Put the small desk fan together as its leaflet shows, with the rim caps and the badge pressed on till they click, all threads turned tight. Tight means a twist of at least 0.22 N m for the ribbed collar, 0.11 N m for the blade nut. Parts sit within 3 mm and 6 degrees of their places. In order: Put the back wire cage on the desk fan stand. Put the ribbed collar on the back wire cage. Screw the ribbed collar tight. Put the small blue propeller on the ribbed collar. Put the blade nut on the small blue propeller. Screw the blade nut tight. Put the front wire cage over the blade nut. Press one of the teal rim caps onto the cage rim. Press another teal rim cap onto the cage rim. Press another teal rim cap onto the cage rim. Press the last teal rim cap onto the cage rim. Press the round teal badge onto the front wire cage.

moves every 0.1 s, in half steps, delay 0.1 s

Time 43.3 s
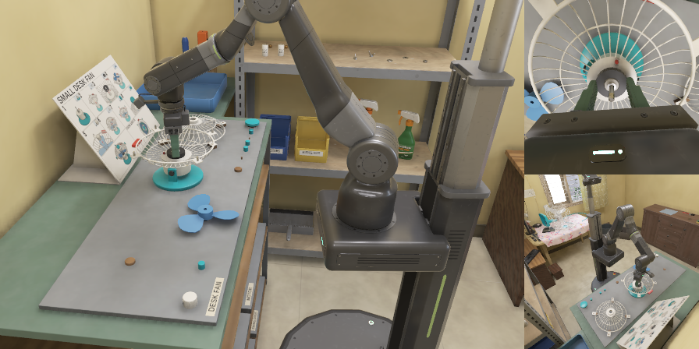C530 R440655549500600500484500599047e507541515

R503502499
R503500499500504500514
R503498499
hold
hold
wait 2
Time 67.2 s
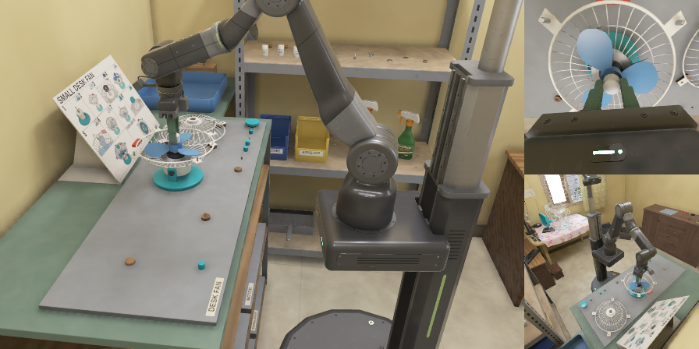C530 R440644549501600500504500600028e511537514

hold
hold
R501498498502494501500
R501498498502466501500
R501498498500432500500
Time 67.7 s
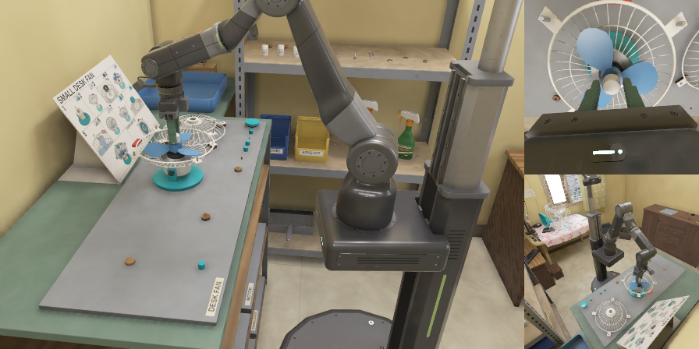C530 R440644549500600500494500600038e511537514

R503498499500404500500
R503500499500388500500
R503498499500382500500
R503498499500380500500
R503498499500380500500
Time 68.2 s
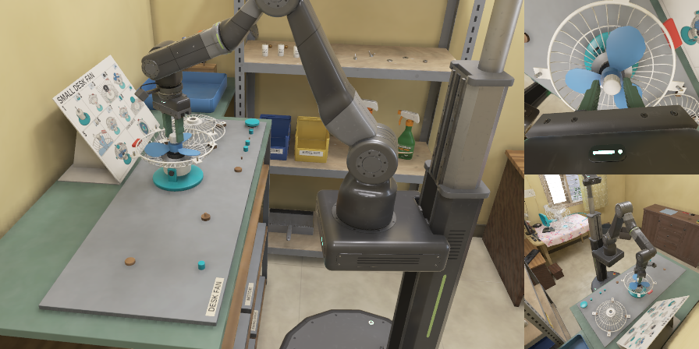C530 R440644549500600501419500558038e511537514

R503498499500380500500
R503498499500380500500
R503498499500380500500
R501498498500380500500
R501498498500380500500
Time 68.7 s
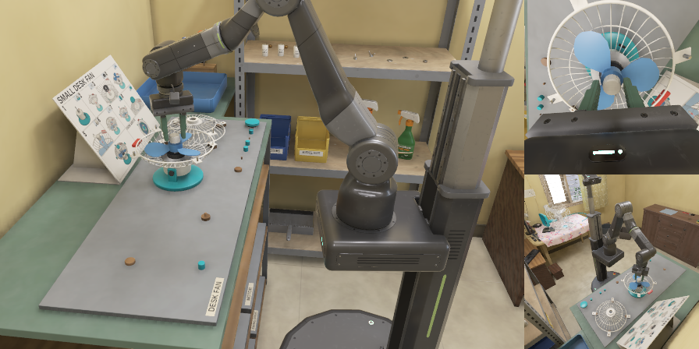C530 R440644549500600500412500453038e512537514

R503498499500380500500
R502498501500380500500
R503498499500378500500
R503500499500378500500
R503498499500380500500
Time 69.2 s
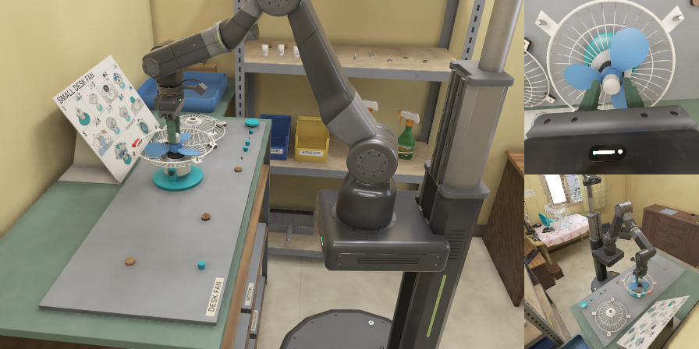C530 R440644549499600500503500400038e512537514

R503498499500380500500
R501498498502380501500
R501498498502380501500
R503498499500380500500
R503498499500380500500
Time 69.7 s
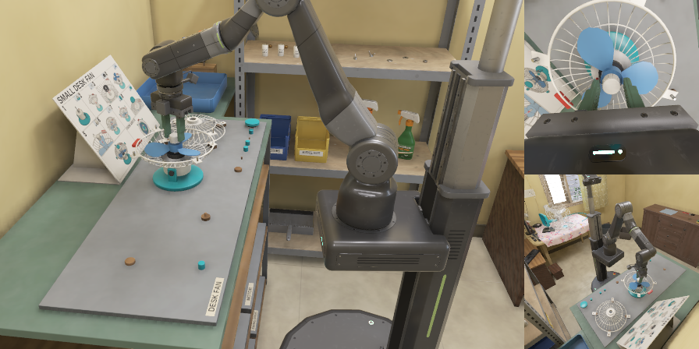C530 R440644549500600500591500458038e512537514

R502498501502380501500
R503498499502382501500
R503498499500394500500
R501498498500414500462
R501500498500450500500
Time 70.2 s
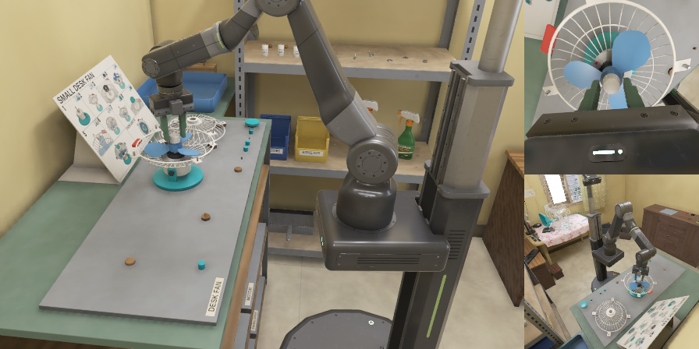C530 R440643549500600500583500556038e512537514

R503500499500482500500
hold
hold
hold
R503498499500506500500
R503498499500532500500
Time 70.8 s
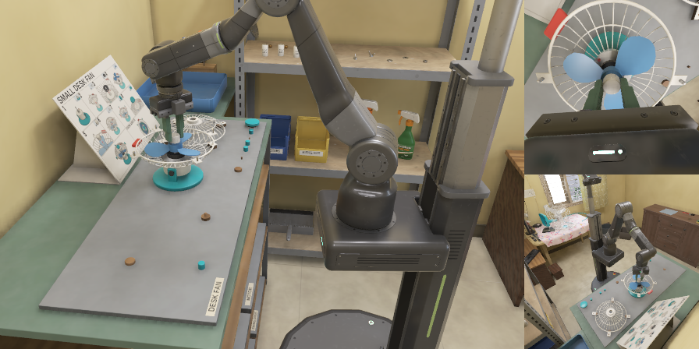C530 R440644549500600500574500568028e512537514

R503498499500564500500
R503498499500590500500
R503498499500604500500
R503498499500610500500
R503498499500612500500
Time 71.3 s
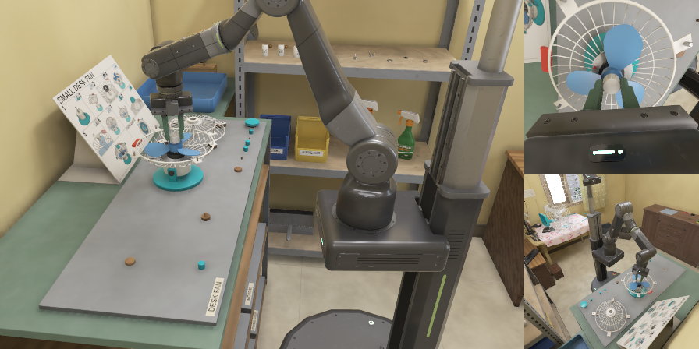C530 R440644549500600500600500503028e512537514

R503498499500612500500
R503498499500612500500
R503498499500612500500
R503498499500612500500
R503498499500612500500
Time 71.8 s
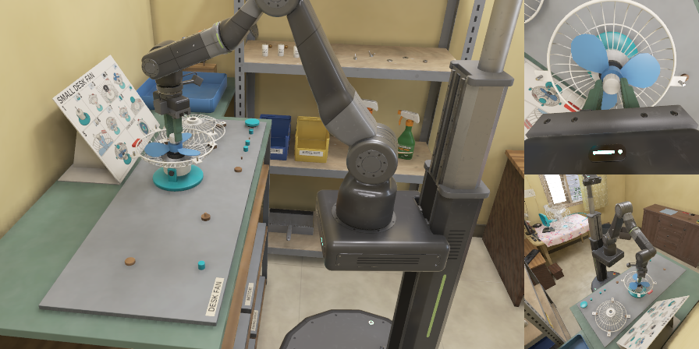C530 R440644549500600500554500416028e512537514

R503498499500612500500
R503498499500610500500
R503498499500610500500
R503498499500612500500
R503498499500612500500
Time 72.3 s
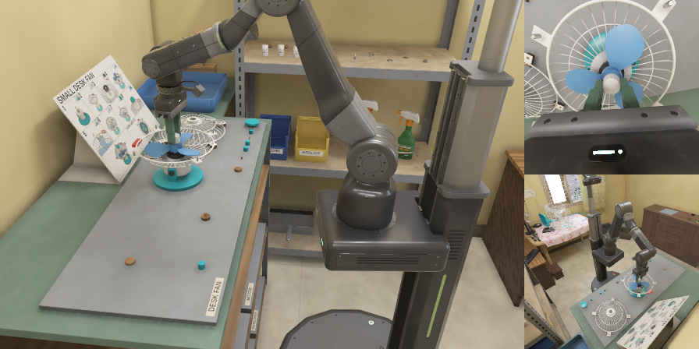C530 R440644549500600500465500406028e512537514

R503498499500612500500
R503498497500612500500
R503498497500612500500
R503498497500612500500
R503498497500612500500
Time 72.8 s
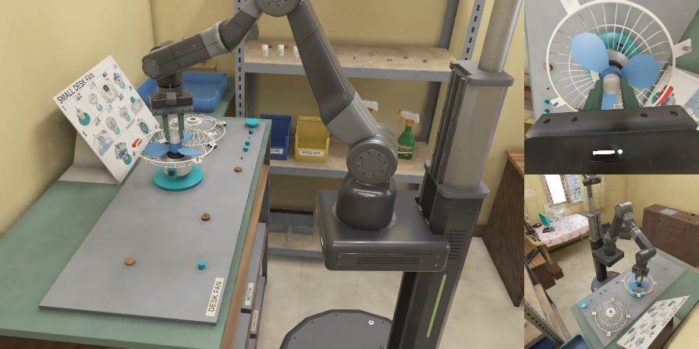C530 R440644549500600500400500492028e512537514

R503498499500612500500
R503498499498612499500
R503498499500612500500
R503498499500612500500
R501498498500610500500
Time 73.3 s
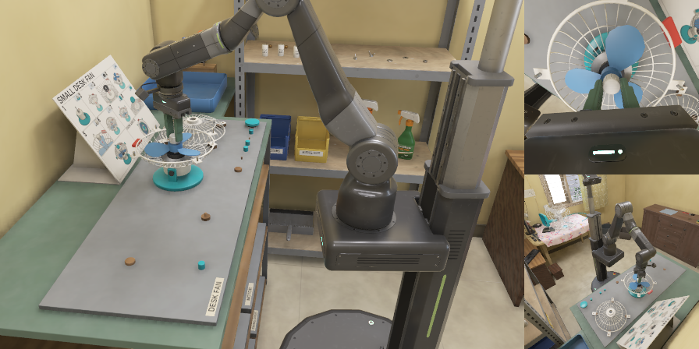C530 R440644549500600500442500581028e512537514

R501498498500598500500
R501498498500580500500
R501498498500548500500
hold
hold
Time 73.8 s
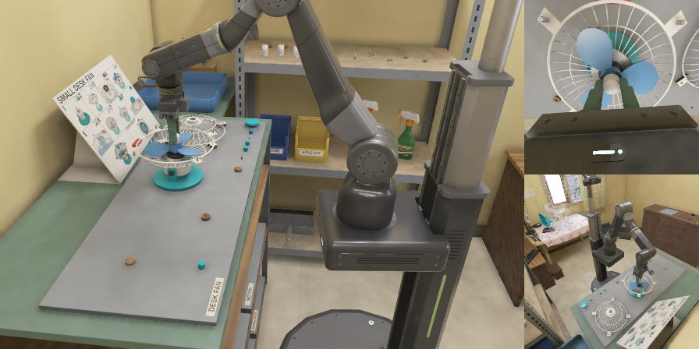C530 R440644549500600500507500600028e511537514

hold
R503498499500500500510
hold
hold
hold
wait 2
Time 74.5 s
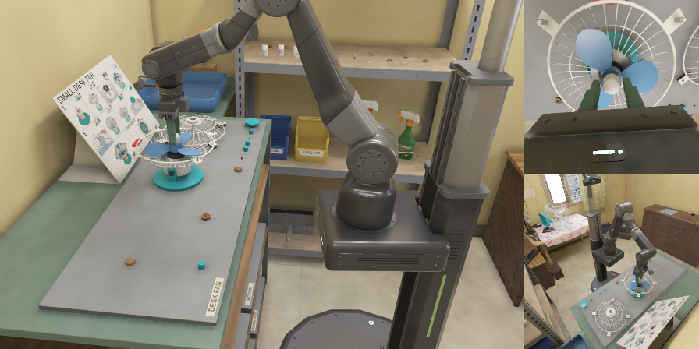C530 R440644549500600500507500600038e512537514

R503498499499482502500
R501498498499448502500
R501498498500416500500
R501500498500394500500
R503500499500384500500
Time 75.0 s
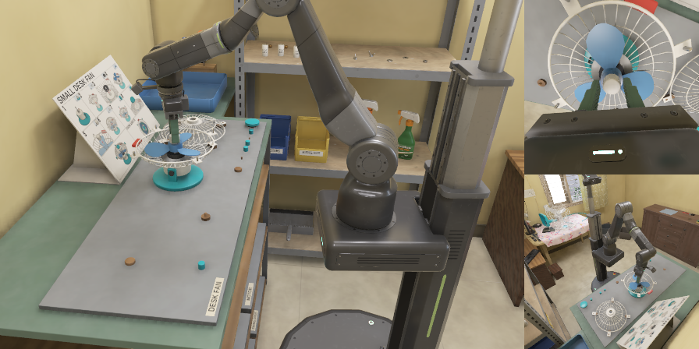C530 R440644549500600500454500589038e512537514

R503498499500382500500
R503498499500380500500
R503498499500380500500
R503498499500380500500
R503498499500380500500
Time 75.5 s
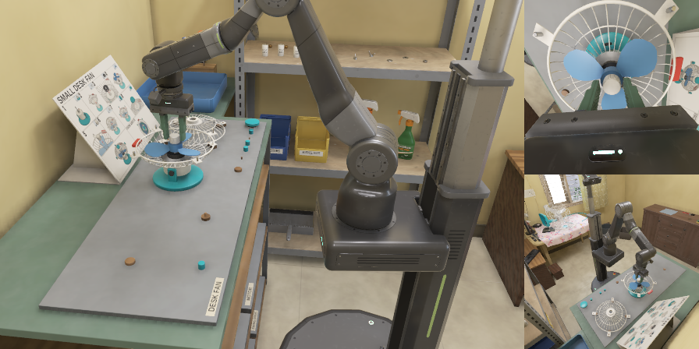C530 R440644549500600500400500499038e512537514

R503498499500380500500
R503498499500380500500
R501498498500380500500
R501498498500380500500
R503500499500380500500
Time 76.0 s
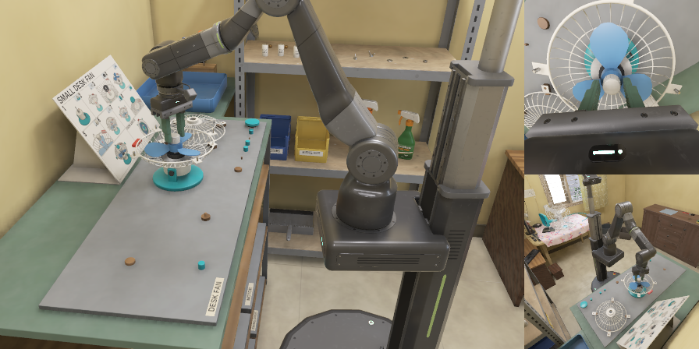C530 R440644549500600500447500415038e512537514

R502500501500380500500
R502498501500380500500
R503498499500380500500
R503498499500380500500
R501498498499378502500
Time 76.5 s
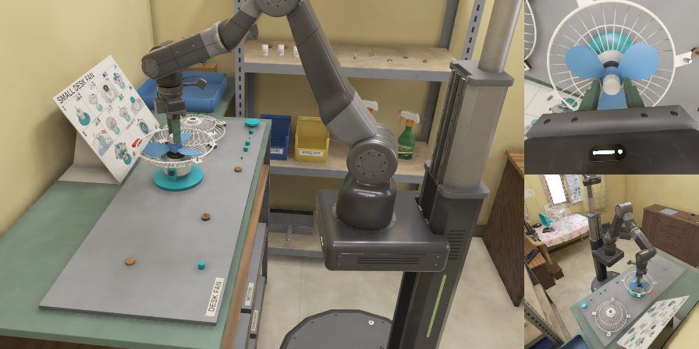C530 R440644549500600500552499414038e511537514

R501498498499378502500
R503498499502380501500
R503498499502380501500
R503498499500380500500
R503500499500388500500
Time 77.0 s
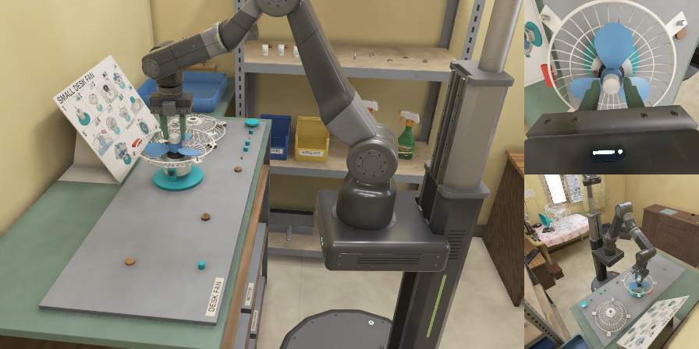C530 R440644549500600500600500509038e512537514

R501500498500402500500
R501498498500430500462
R503498499500468500500
hold
hold
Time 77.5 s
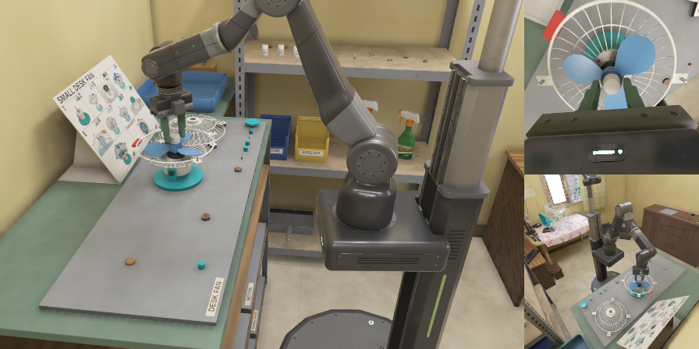C530 R440644549500600500576500565038e511537514

hold
hold
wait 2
R503498499500518500500
R503498499500550500500
R503498499500582500500
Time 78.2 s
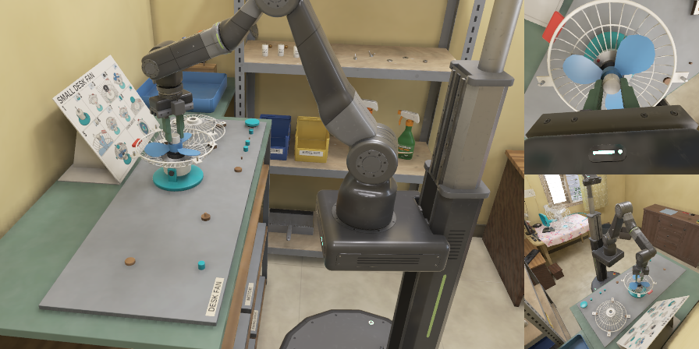C530 R440644549500600500582500558028e511537514

R503498499500606500500
R503498499500616500500
R503498499500620500500
R503498499500620500500
R503498499500620500500
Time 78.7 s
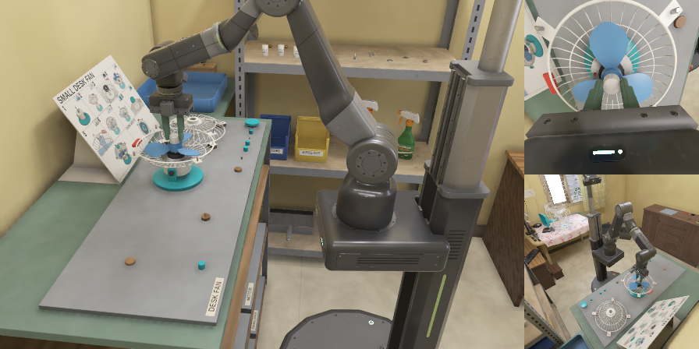C530 R440644549500600500593500462028e512537514

R503498499500620500500
R503498499500620500500
R503498499500620500500
R503498499500620500500
R503498499501620498500
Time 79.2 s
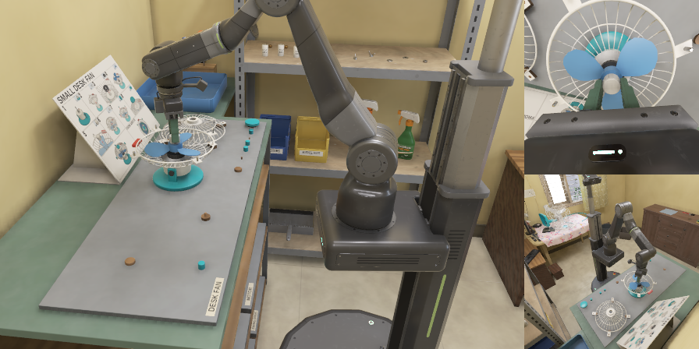C530 R440644549500600500508500400028e512537514

R503498499501620498500
R503498499500622500500
R503498497500622500500
R503498497500620500500
R503498497500620500500
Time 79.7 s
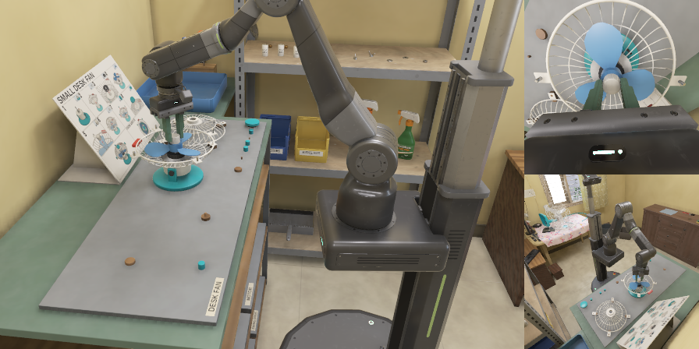C530 R440644549500600500420500440028e511537514

R503498497500620500500
R503498497500620500500
R503498497500620500500
R503498497500620500500
R503498499500620500500
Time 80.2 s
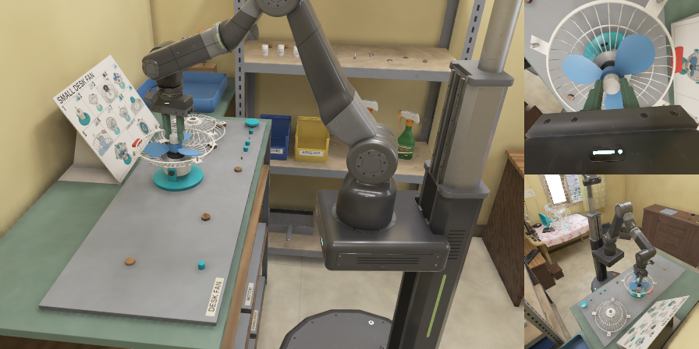C530 R440644549500600500416500554028e512537514

R501498498500620500500
R501498498500612500500
R501498498500598500500
R501498498500570500500
R501498498500534500500
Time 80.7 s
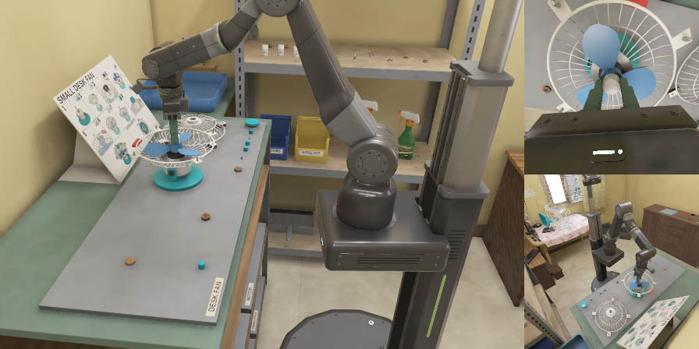C530 R440644549500600500499500600028e511537514

hold
hold
R501498498500500500510
hold
hold
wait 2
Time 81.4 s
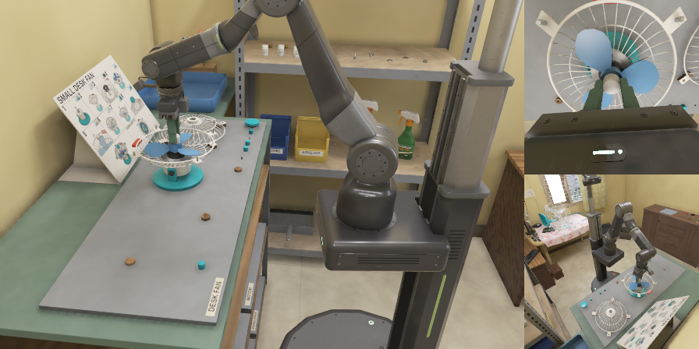C530 R440644549500600500508500600038e511537514

hold
R504498500499494502500
R504498500499466502500
R503498499500432500500
R501500498500406500500
